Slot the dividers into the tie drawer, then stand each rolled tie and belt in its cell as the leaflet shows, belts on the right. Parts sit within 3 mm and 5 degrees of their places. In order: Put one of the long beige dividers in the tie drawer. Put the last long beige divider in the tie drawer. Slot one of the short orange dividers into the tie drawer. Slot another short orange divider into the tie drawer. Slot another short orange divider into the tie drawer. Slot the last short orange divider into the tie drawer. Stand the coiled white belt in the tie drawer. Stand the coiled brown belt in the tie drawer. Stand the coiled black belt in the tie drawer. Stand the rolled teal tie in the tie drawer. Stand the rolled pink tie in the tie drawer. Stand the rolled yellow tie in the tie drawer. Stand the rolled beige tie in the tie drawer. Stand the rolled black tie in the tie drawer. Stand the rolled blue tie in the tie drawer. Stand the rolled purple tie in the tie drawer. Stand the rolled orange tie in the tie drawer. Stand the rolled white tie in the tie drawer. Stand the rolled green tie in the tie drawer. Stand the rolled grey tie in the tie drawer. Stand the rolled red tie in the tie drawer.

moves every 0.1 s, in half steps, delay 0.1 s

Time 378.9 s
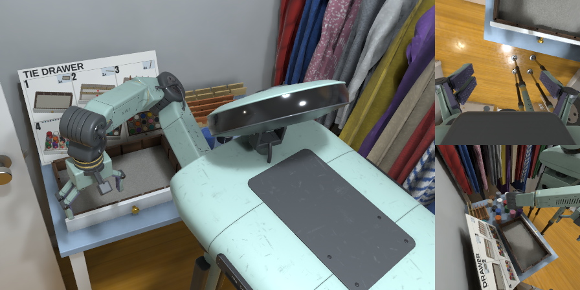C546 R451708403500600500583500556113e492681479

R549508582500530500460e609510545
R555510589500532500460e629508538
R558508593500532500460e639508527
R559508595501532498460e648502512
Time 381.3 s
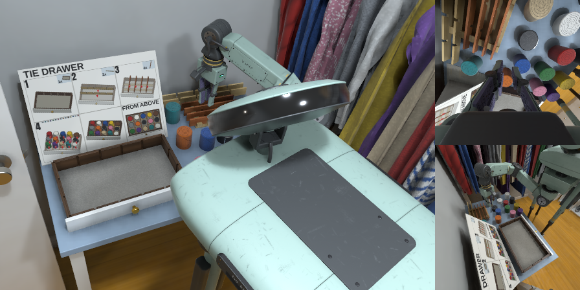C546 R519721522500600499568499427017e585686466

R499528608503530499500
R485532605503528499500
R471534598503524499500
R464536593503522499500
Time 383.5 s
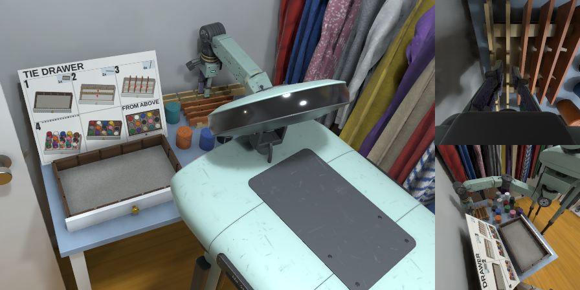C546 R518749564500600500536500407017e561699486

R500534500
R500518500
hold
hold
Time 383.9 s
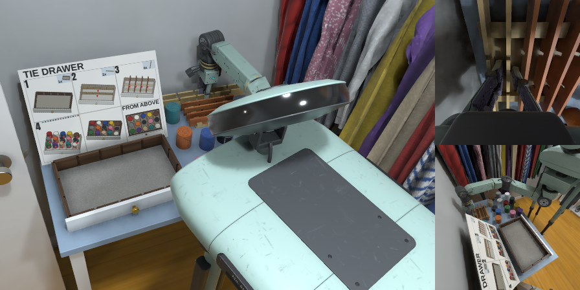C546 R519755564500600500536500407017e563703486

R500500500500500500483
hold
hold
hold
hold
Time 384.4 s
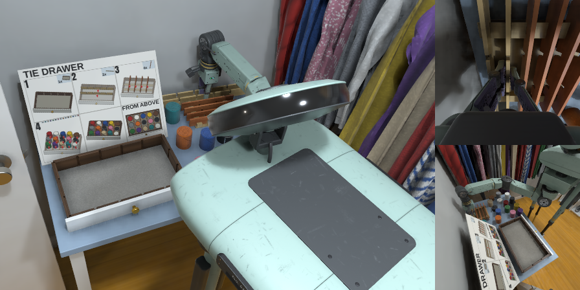C546 R519755564500600500536500407006e563703486

hold
hold
hold
R500486500
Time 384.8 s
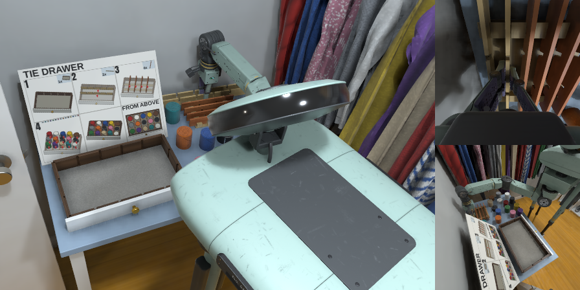C546 R519755564500600500536500407005e563703486

R500468500
R500438500
R503420493
R514422467
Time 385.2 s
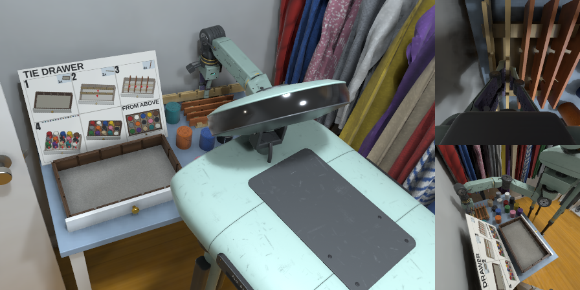C546 R519749564500600500536500407005e562699486

R528436440
R540462417
R547488407
R548500403
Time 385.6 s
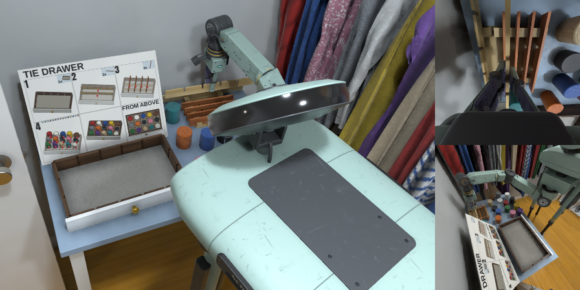C546 R524735553501600501536501407005e572692478

R545500402
R529500397
R510502396
R478502399
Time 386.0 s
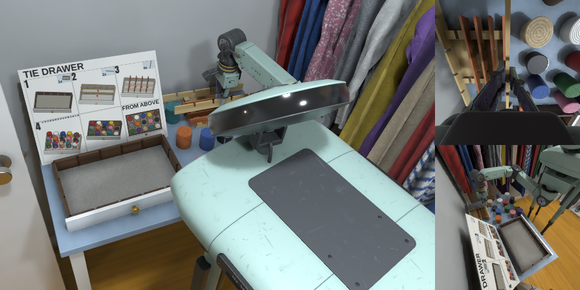C546 R533735532500600501536501407005e590691463

R451500407497498501500
R431500418
R421502426497498501500
R411502433497498501500
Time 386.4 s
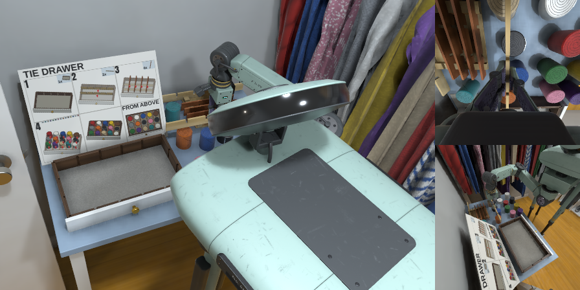C546 R524735512500600501537501407005e595689457

R409500439497498501500
R407500442499496502500
R403500443e449476537
R406500446e441476540
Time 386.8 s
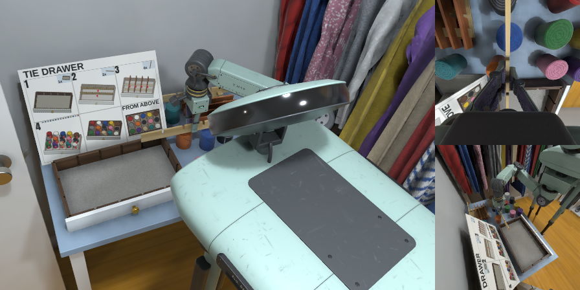C546 R505735499500600500539500408005e587686463

R407500447499498502500e438504554
R404500445e427508558
R407502447500498500500
R406500446500496500500e414498548
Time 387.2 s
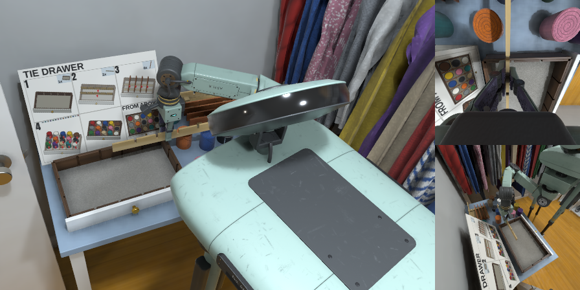C546 R485735487500600500540500408005e574684474

R407500447e411514549
R407502447499498502500
R410504450499498502500
R429506458499498502500e424508524
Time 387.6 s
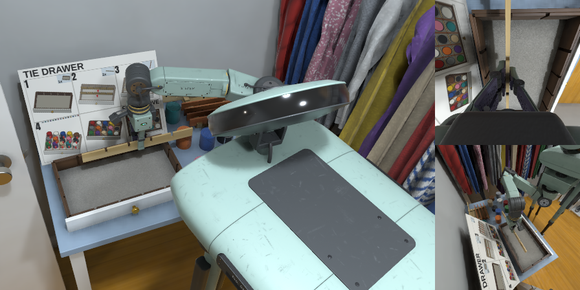C546 R464735475501600500542500409005e553683483

R446510468e437528525
R463518480e457526519
R473524486
R487528494
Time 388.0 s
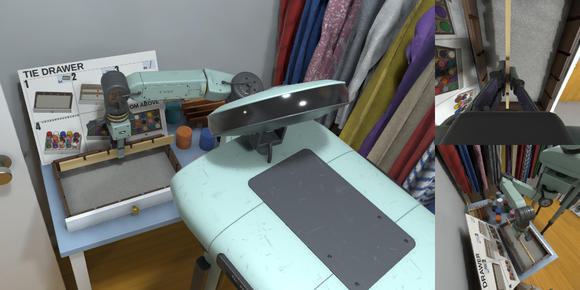C546 R452738468500600500543500410005e539686488

R497526497
R500516500
R500506500
hold
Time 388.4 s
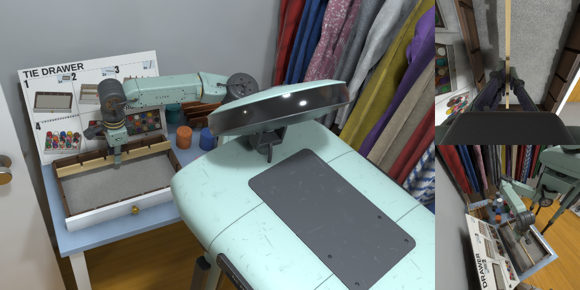C546 R450743467500600500543500410005e538688489

hold
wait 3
R500502500500498500500
R501506498
R501510498500498500500
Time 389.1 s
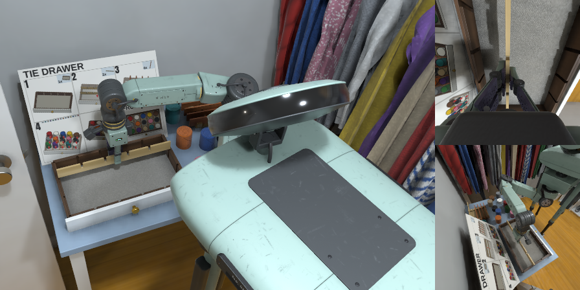C546 R450743467500600500543500410005e538689489

R500512500
R500510500
R500504500
hold
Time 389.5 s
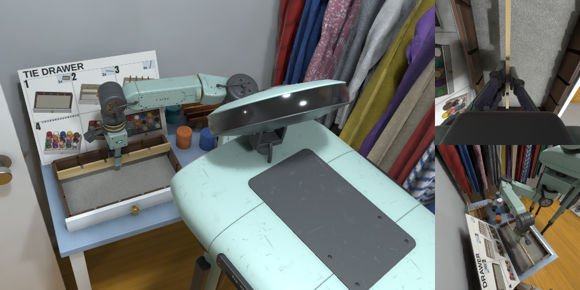C546 R450745467500600500544500410005e538689489

hold
R500508500
R500520500
R500528500
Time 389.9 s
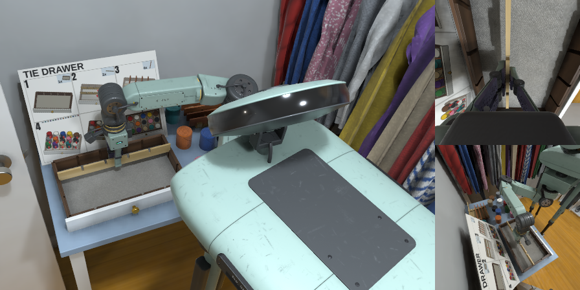C546 R450747467500600500544500410005e538690489

R500528500
R500528500
R500526500
R500520500
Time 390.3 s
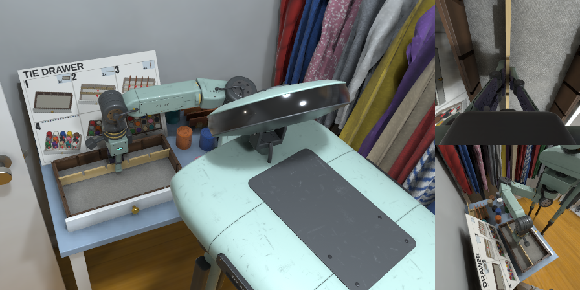C546 R450754467500600500544500410005e538693490

R500512500
R500506500
hold
hold
R500502500500500500514
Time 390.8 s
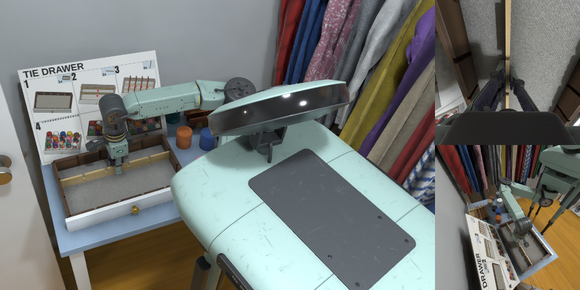C546 R450755467500600500544500410005e538693491

R500502500500500500511
hold
hold
hold
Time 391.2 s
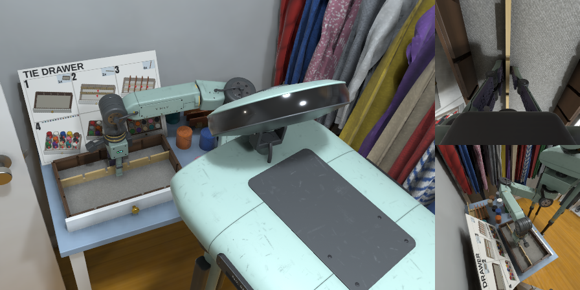C546 R450755467500600500544500410017e538694491

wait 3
R500486500
R500468500
R502440501
R508420506
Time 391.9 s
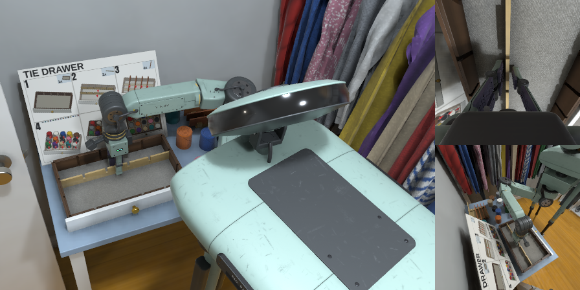C546 R450752467500600500544500410017e538692490

R529418523
R552432542
R571458557500502500500
R581480565
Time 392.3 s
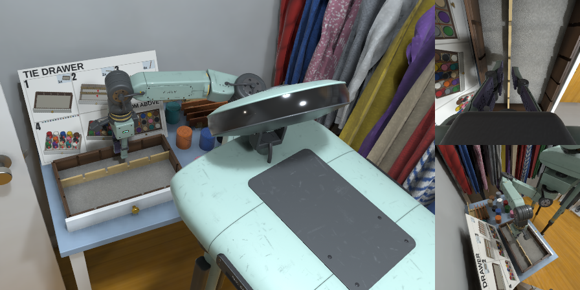C546 R456736471500600500544500410017e545686487

R586496568498502499500
R586500568499504497500
R586500568
R585500570501502498500e572494459
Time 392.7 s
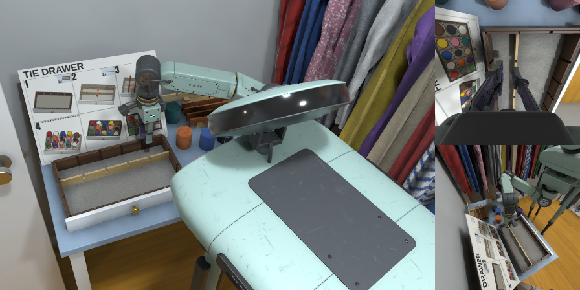C546 R474733486499600499542500409017e563691483

R585500571e567488457
R585500571501502498500
R582502572
R577502573500502500500e537498470
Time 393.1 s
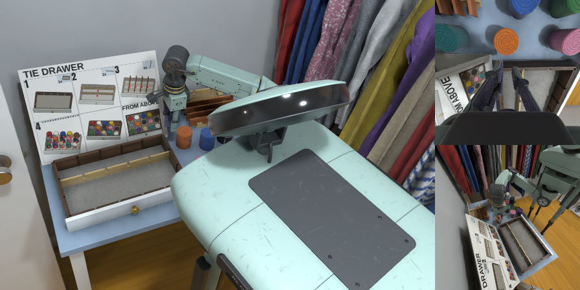C546 R492733501500600499541500409017e577691475

R574500576502504501500e529480469
R570498580503504499500
R567500588
R560502593501502498500
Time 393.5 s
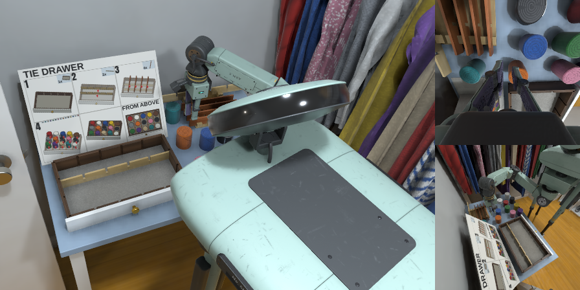C546 R509733517499600500539500408017e583690469

R545500598
R528500601503502499500
R503500604503502499500
R483500604
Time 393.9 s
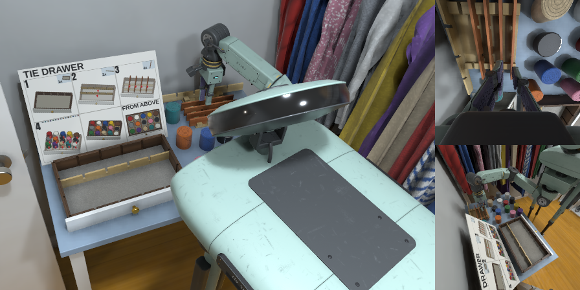C546 R519733538500600499537499407017e579692474

R466502603
R461502596503502499500
R463504580
R472508560
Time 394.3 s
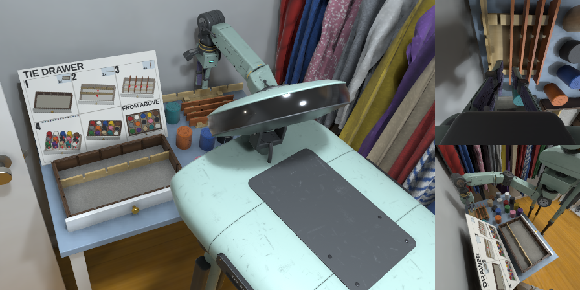C546 R514733560499600499537499407017e559693485

R482514536
R488520519
R492514508
hold
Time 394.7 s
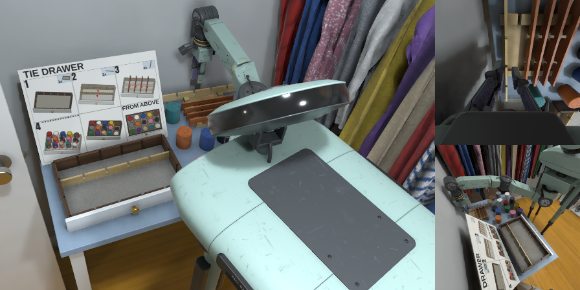C546 R511736569500600499536499407017e548695489

hold
hold
hold
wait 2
R507512503
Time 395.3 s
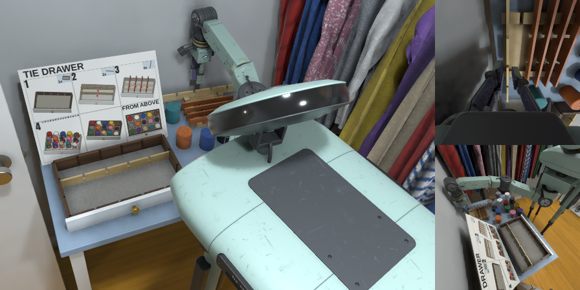C546 R510737569500600500536500407017e548695489

R515526506
R524542510
R528552512
R520558509
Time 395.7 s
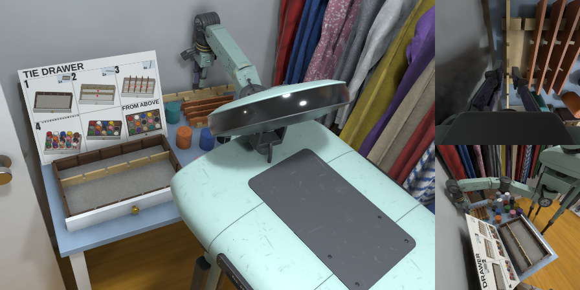C546 R514743570500600500536500407017e550697489

R509554504
R502546501
R500532500
R500518500
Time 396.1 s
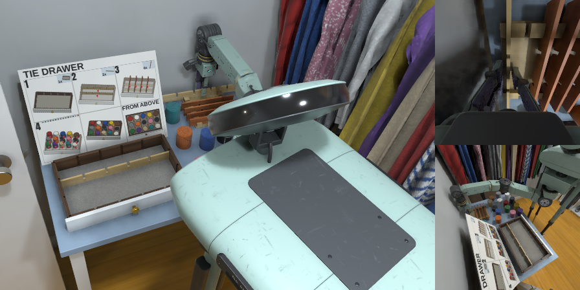C546 R516754571500600500536500407017e553703489

R500506500
hold
R500500500500500500483
hold
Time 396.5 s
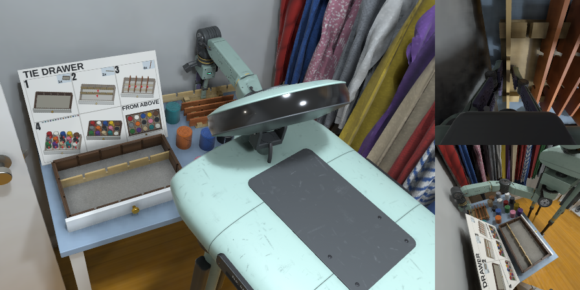C546 R516756571500600500536500407017e553704489

hold
hold
hold
hold
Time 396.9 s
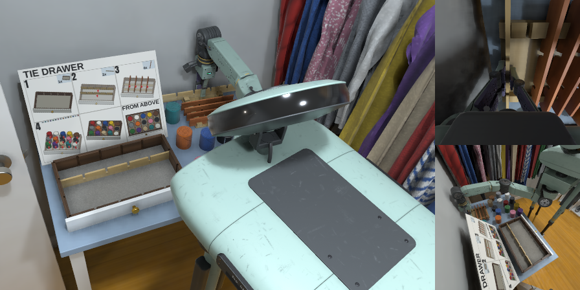C546 R516756571500600500536500407005e553704490

hold
hold
R500486500
R500466500
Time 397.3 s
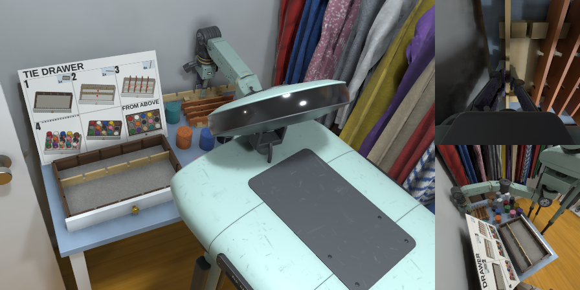C546 R516756571500600500536500407005e553704489

R501438498
R503420493
R514422467
R529438438
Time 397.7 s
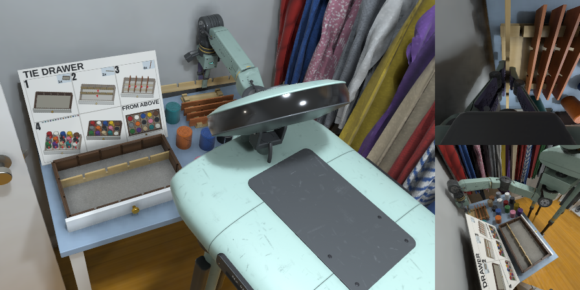C546 R516742570500600500536500407005e552698489

R542464418
R545486406
R547500401
R548502399
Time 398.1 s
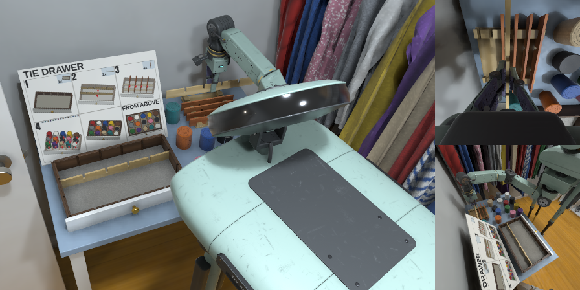C546 R525735552500600501536501407005e571693479

R548502399
R542502398
R518502397
R494500393497498501500
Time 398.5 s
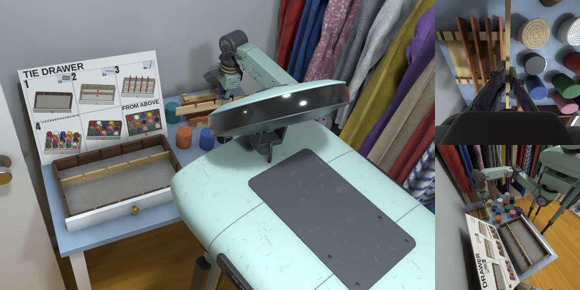C546 R534735530500600501536501407005e590693464

R469500400
R450502404
R435502413496498500500
R425500417
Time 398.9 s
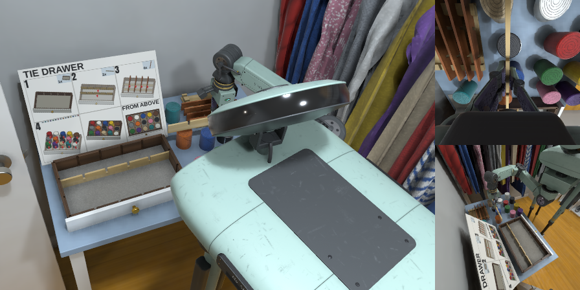C546 R526735510500600501537501407005e597692455

R420500422497498501500
R419500426499498502500
R415502429499498502500
R413502430499496502500
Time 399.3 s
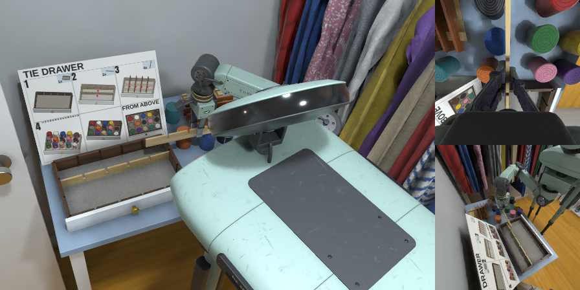C546 R510735493500600501539500408005e593688458

R412500431
R416500431497498501500e443486547
R415500430e432500558
R413500430499498502500e423498556
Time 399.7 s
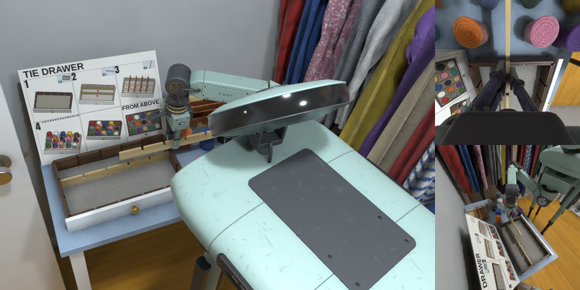C546 R491735478501600500540500409005e582683467

R416500433e416506558
R416500431499496502500e408500552
R416502433e398504550
R419504435e396508544
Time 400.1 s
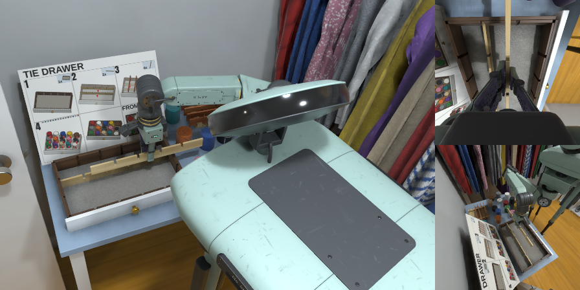C546 R473735463500600500542500409005e564683479

R435506448499498502500e416502529
R450510459e435494515
R466516472e457500510
R477524482e466520514
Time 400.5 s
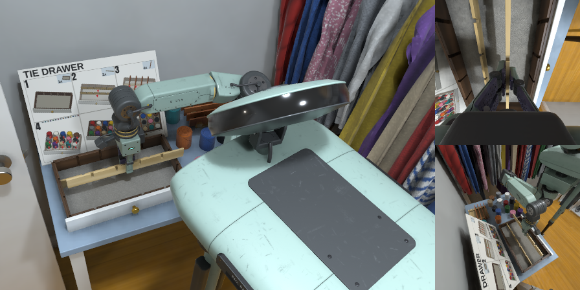C546 R460737453500600500543500410005e545682485

R488528493e479540519
R496528498e489536515
R500516500e495518507
hold
